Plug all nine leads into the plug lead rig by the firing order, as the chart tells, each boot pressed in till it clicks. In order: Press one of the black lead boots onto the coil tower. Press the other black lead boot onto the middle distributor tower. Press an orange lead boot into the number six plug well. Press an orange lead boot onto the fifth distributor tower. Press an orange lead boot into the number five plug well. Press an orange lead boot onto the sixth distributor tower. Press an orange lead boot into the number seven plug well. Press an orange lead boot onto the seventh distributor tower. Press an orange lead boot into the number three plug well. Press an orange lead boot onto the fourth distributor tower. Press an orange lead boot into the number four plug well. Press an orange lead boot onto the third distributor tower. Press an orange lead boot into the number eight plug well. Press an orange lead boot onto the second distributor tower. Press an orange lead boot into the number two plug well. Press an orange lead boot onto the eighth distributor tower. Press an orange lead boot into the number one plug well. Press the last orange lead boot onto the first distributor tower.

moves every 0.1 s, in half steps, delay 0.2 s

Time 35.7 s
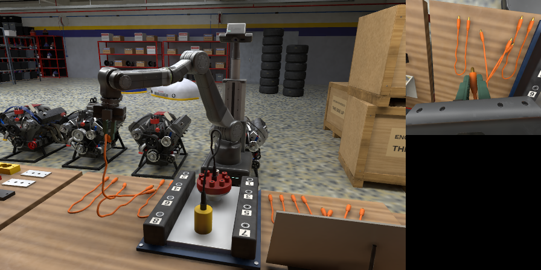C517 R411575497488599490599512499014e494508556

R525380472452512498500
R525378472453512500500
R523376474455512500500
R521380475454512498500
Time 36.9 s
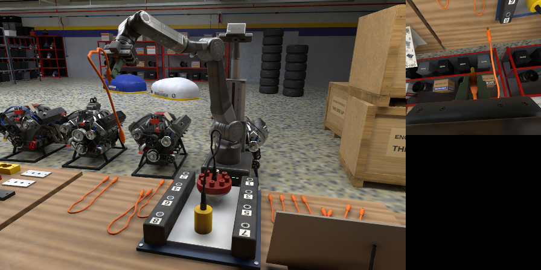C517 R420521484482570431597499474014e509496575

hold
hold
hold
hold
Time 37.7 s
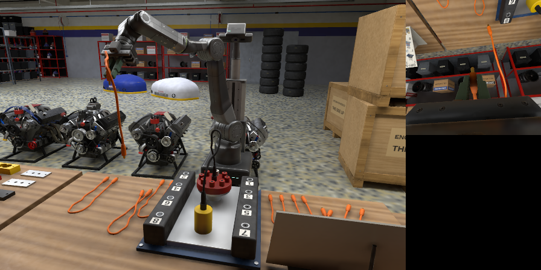C517 R420521484482570431597500474014e509496574

hold
hold
hold
hold
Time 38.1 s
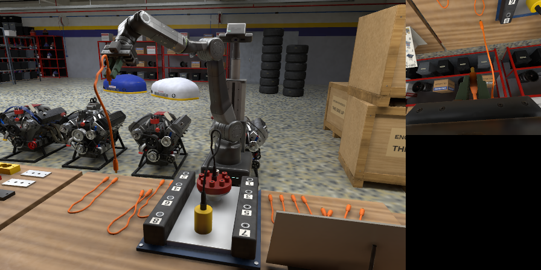C517 R420521484482570431597500474014e509496574

hold
hold
hold
hold
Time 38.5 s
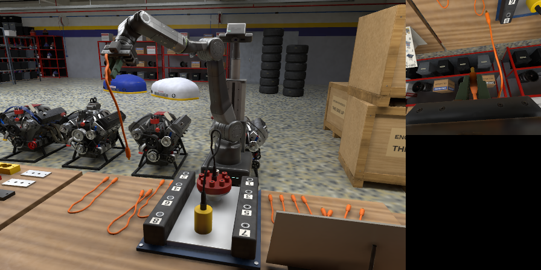C517 R420521484482570431597500474014e509496574

hold
hold
hold
hold
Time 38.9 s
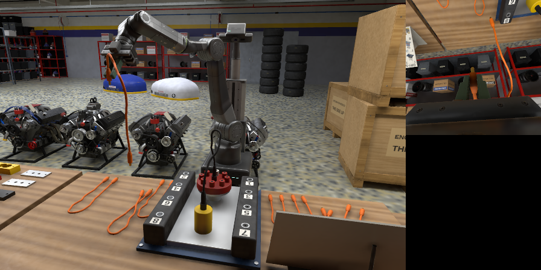C517 R420521484482570431597500474014e509496574

hold
hold
R500500502
R488516503498496500500
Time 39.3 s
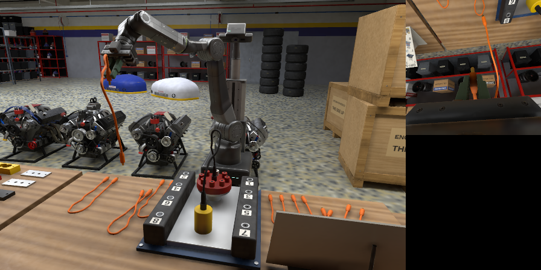C517 R420521484482570431597500474014e509496574

R472534502498494500500
R451554500500492500500
R439568503500488502500
R431580503500488500500
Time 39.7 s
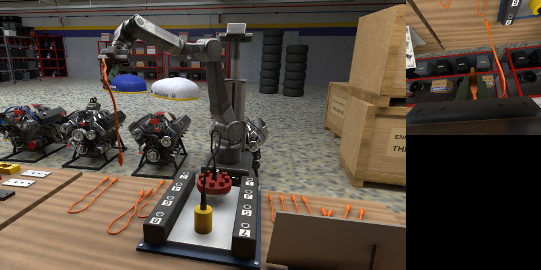C517 R414528485484570430598500478014e504498572

R429582503498488500500
R433586504498488502500
R444588504500490502500
R460596503500492500500
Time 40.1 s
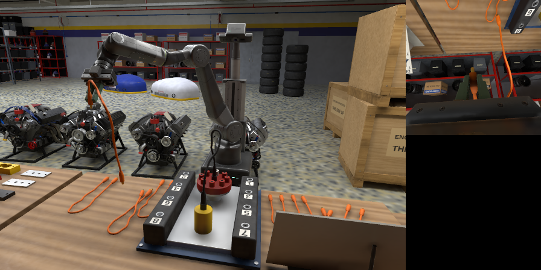C517 R398547485491569429599500488014e489506567

R476604503
R498606502500498500500
R520602500
R548586496500498500500
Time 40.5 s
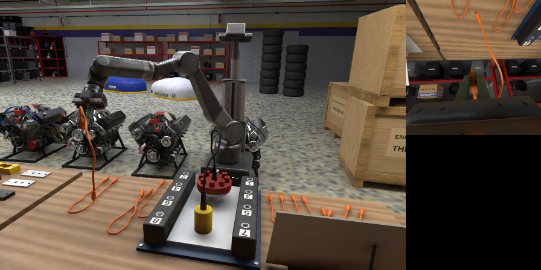C517 R392570485494569428600500492014e481512564

R574566490500496500500
R594548488500494502500
R604542488500494500500
R608540489500494500500
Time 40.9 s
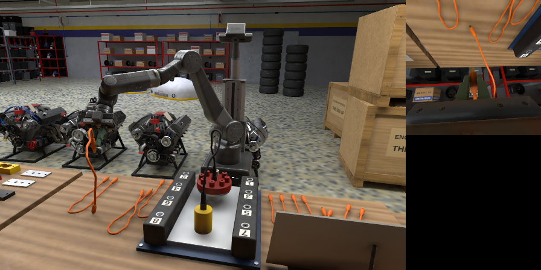C517 R406586483495569428600501494014e487508564

R608540487500494500500
R608538487500494500500
R610538486500494498500
R608538487500494498500
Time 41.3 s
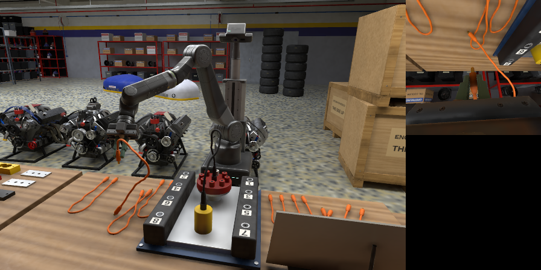C517 R429595480498569428600501498014e497503565

R607540485500492500500
R605540485500492500500
R601538482500494500500
R585536475
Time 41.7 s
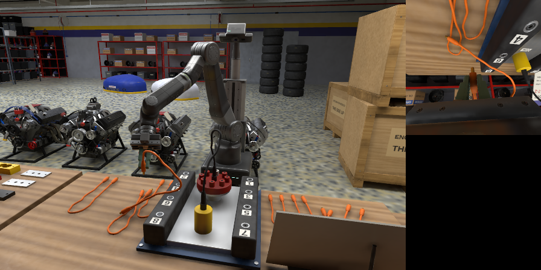C517 R452605476502569428600501503014e505501564

R569534469500498500500
R551532462
R538528459500498498500
R527522463
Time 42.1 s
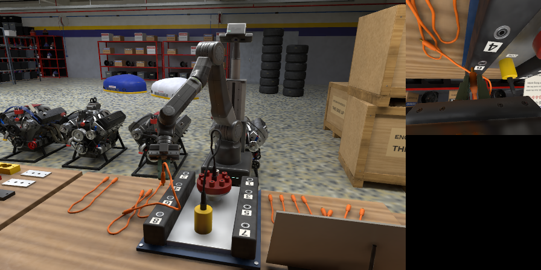C517 R468612469503570428600501505014e509501558

R519514475
R510506488
hold
hold
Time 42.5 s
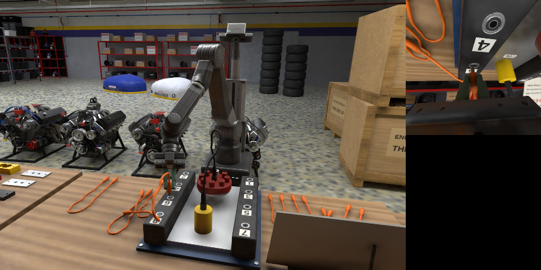C517 R472616463504570428600500505014e509504553

hold
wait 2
R502498502
R504502501498500498500
R506504501496500499500
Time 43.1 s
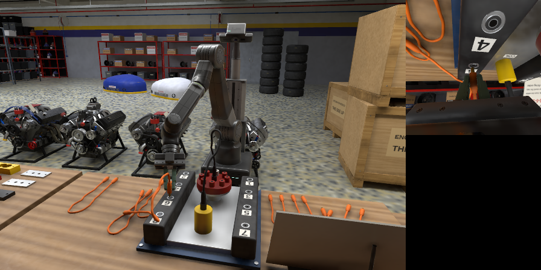C517 R472616463504570428600500506014e509504553

R504506501
R500508502498500498500
R500510502
R501510504500500500500
